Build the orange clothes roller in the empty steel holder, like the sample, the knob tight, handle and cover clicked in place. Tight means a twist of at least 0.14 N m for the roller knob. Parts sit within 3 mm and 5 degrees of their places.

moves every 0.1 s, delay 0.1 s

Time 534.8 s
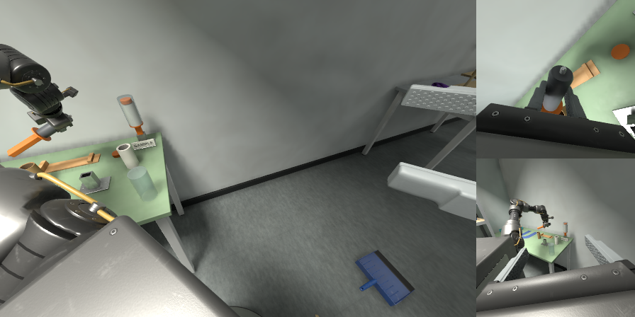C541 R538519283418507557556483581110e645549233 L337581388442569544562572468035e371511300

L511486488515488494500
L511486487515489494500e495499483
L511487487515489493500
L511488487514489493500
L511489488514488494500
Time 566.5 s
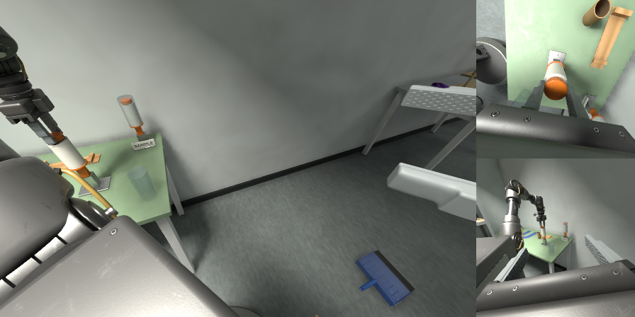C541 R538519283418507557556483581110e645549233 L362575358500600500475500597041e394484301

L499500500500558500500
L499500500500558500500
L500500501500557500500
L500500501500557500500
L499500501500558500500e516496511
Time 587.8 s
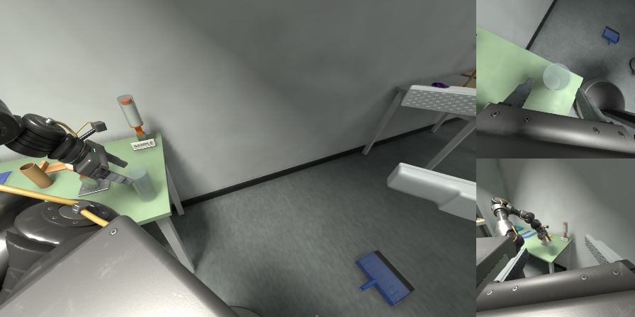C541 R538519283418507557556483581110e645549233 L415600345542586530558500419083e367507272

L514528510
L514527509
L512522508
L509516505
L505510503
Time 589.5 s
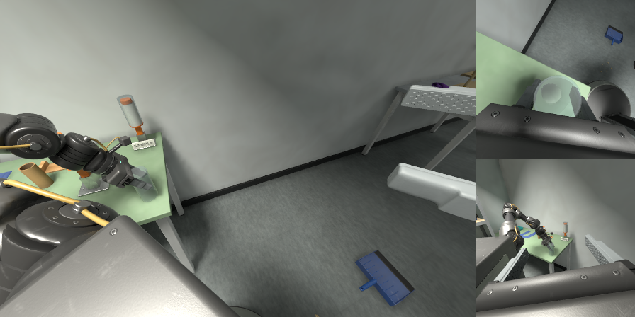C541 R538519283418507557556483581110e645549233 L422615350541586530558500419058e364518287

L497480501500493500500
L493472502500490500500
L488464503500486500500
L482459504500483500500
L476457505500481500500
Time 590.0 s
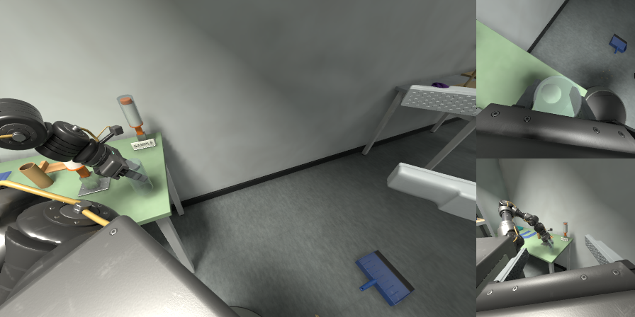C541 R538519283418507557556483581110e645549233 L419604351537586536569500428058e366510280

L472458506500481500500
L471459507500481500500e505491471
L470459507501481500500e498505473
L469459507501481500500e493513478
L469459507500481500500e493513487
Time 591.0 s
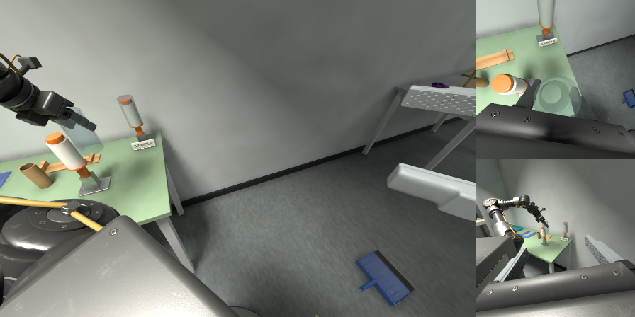C541 R538519283418507557556483581110e645549233 L390562357507586551599500487058e367508262

L463474507500483500500
L459484507500485501500
L457493507500486501500
L462502507500489501500
L470506506500492500500
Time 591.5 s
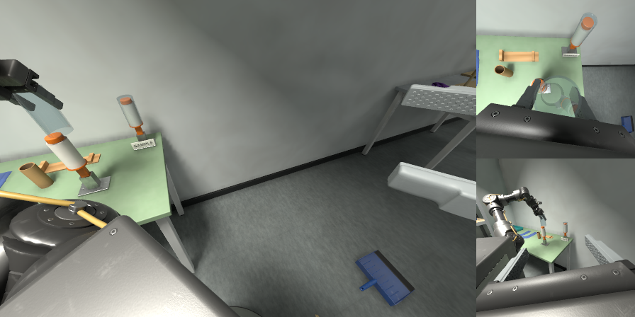C541 R538519283418507557556483581110e645549233 L370550360492586551599500516058e370502265

L481506503
L491504501500498501500
L498503500
L500502500
hold
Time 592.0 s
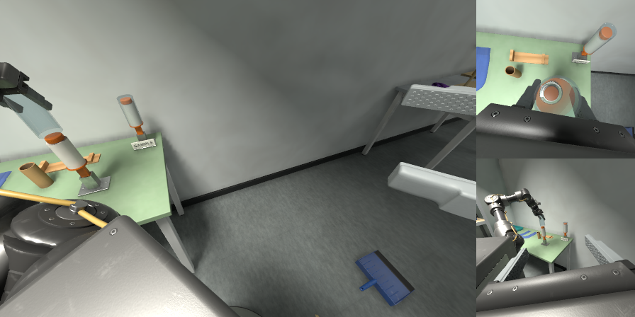C541 R538519283418507557556483581110e645549233 L362553362488586550597500523058e369503267

hold
hold
L500502499
L500504499500499499500
L500507500
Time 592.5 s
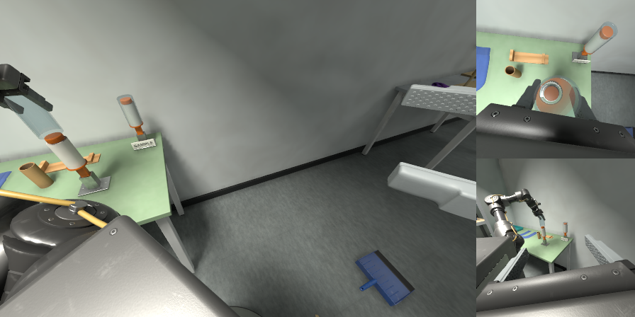C541 R538519283418507557556483581110e645549233 L361553362488586550597500523058e369503266

L500509500
L500514500
L500519500
L500528500
L500535500
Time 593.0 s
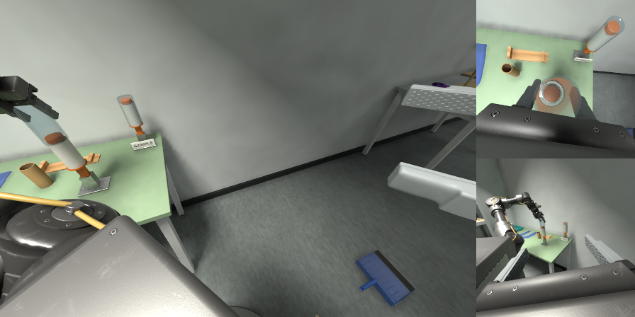C541 R538519283418507557556483581110e645549233 L361560362488586550597500524058e367507266

L500542500
L500543500
L500540499
L501533499
L500525499
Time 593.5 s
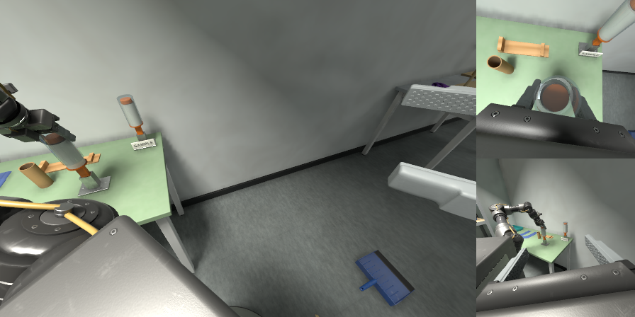C541 R538519283418507557556483581110e645549233 L361581362488586550597500524058e362518267

L500519500
L500516500
hold
L500512500
L500508500
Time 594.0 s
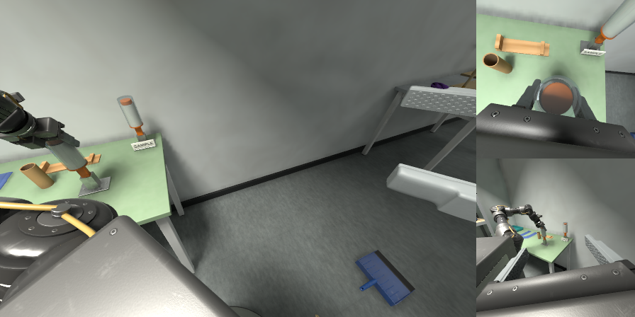C541 R538519283418507557556483581110e645549233 L361584362487585550597500524058e360521268

L500502500
L500498500
L500497500
hold
hold
L500497500500500500525
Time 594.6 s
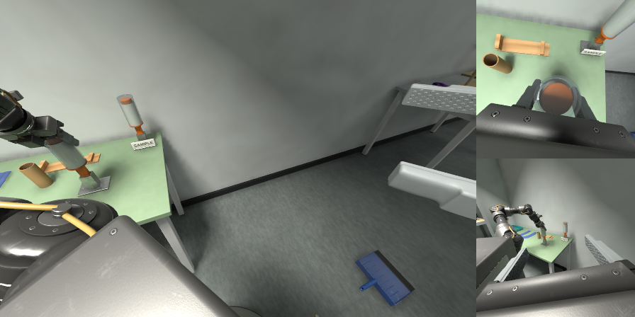C541 R538519283418507557556483581110e645549233 L362584362488586550597500524058e361520266

hold
hold
hold
hold
hold
L500499499
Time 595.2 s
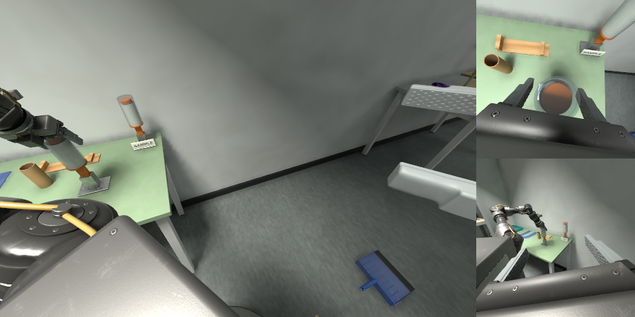C541 R538519283418507557556483581110e645549233 L361583362487586550597500524083e361520267

L501495497e500501498
L502488495
L502478491
L502469486
L500461482
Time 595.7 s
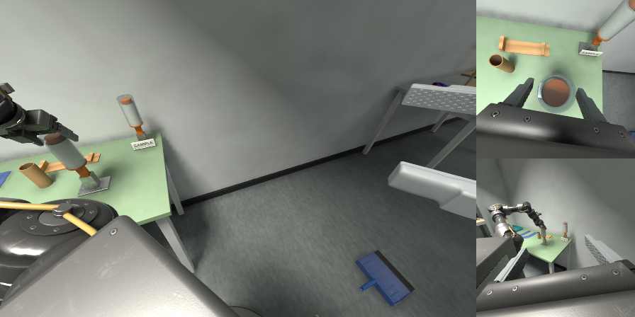C541 R538519283418507557556483581110e645549233 L362577359487586550597500524083e362518264

L496457480
L490461481
L487469484
L487479489
L489488493
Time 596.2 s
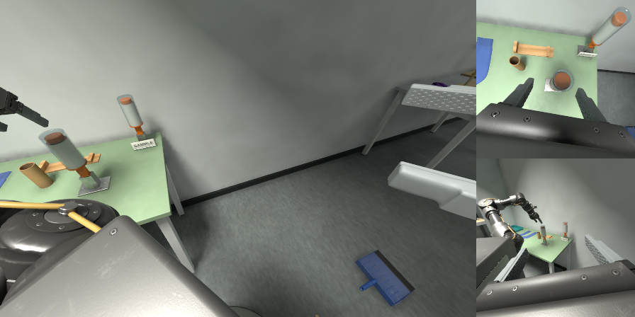C541 R538519283418507557556483581110e645549233 L358558350487586550597500524083e367508255

L493495497
hold
hold
hold
hold
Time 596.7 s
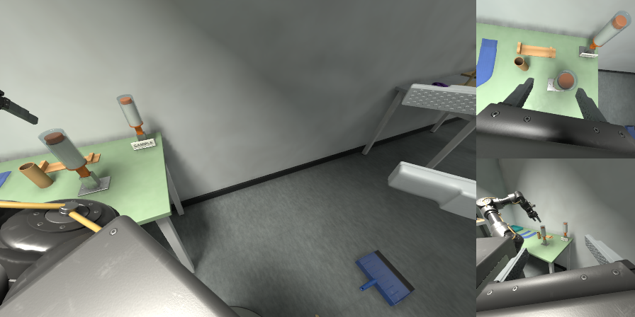C541 R538519283418507557556483581110e645549233 L356556349488586550597500524083e368507253

hold
hold
hold
hold
hold
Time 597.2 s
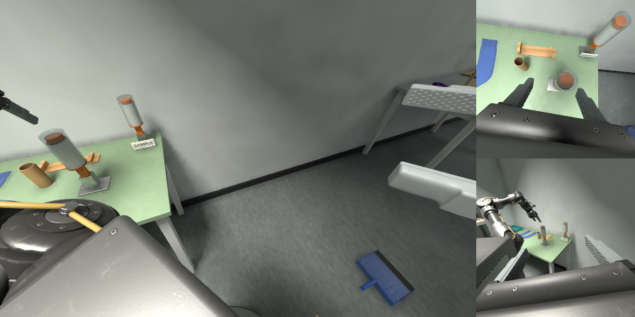C541 R538519283418507557556483581110e645549233 L356556349488586550597500524083e368507254

done
